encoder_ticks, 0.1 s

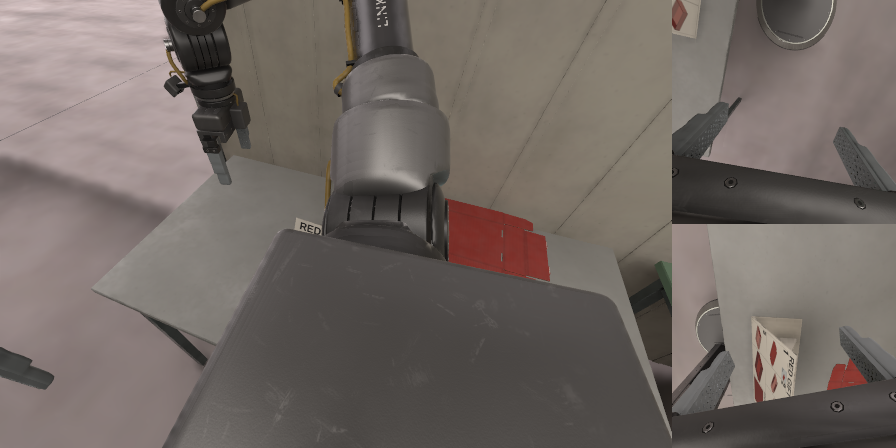R joints -16 126 13 118 -67 27 125, 390 -492 1227, 0 0 -100, 15 -99 0, 110. L joints 136 1 -87 117 -69 42 -145, 316 -15 1325, 0 0 -100, 0 100 0, 110. Torso joints 876. Base. Head -75 48. Camera 70 -77 1570, 17 -65 -74, -97 -26 0
1863,3480,2201,3392,1286,2354,3465,110,3590,2063,1064,3377,1265,2521,399,110,876,0,0,2048,1195,2594

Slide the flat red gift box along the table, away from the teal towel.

1987,3436,2095,3445,1255,2334,3349,110,3590,2066,1063,3378,1264,2521,397,110,876,0,0,2048,1195,2594
